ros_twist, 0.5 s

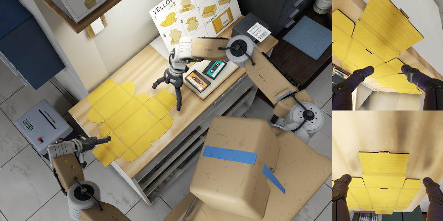R 515 -165 40, 0 43 -90, -100 0 1, 126, tips 0 -74 146, 0 74 147. L 565 152 51, 8 -61 -79, 73 58 -38, 49, tips 0 33 146, 0 -32 147. Base. Camera -8 224 1347, 33 -24 -91, -69 -72 -6

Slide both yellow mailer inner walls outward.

right_twist: {linear: {x: -0.005, y: 0.007, z: -0.035}, angular: {x: 0.00, y: 0.00, z: 0.00}}
right_gripper: {position: 0.126}
right_thumb: {thumb_x: 0.000, thumb_y: 0.000, thumb_z: 0.000}
right_index: {index_x: 0.000, index_y: 0.000, index_z: 0.000}
left_twist: {linear: {x: -0.002, y: 0.007, z: -0.034}, angular: {x: 0.00, y: 0.00, z: 0.00}}
left_gripper: {position: 0.050}
left_thumb: {thumb_x: 0.000, thumb_y: 0.000, thumb_z: 0.000}
left_index: {index_x: 0.000, index_y: 0.000, index_z: 0.000}
cmd_vel: {linear: {x: 0.000, y: 0.000}, angular: {z: 0.000}}
